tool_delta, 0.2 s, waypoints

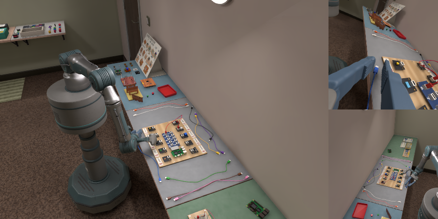R -184 1024 1184, 14 39 91, 98 -20 -7, 21. Base. Camera 1063, -2 58 81, 100 3 0

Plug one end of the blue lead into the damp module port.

R499500502499500501500 B500500500
